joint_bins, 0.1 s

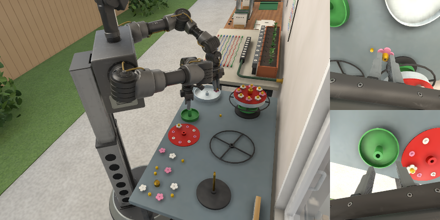R joints 79 -16 -108 79 -73 -6 8, 393 100 908, -4 0 -100, -3 -100 0, 46. L joints 95 18 -124 81 -49 9 91, 601 158 959, 8 -16 -98, 90 43 0, 14. Torso joints 856. Base. Camera 138 -1029 1805, 8 78 -62, 98 -17 -10

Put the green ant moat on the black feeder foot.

126 126 127 123 129 126 133 106 128 128 128 128 128 128 128 0 128 128 128 128
